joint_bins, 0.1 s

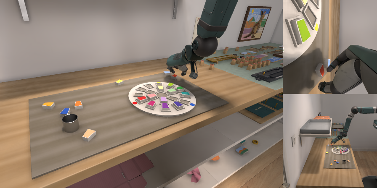R joints 14 81 86 -41 -55, 667 -171 39, 31 -58 -75, 89 45 3, 17, tips 15 25 124, 15 70 126, 6 43 74. Torso joints 860. Base. Camera 134 352 318, 74 -46 -48, -51 -86 4

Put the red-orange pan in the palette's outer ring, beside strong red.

127 129 126 129 128 45 128 128 128 128 128 128 128 128 128 128 128 128 128
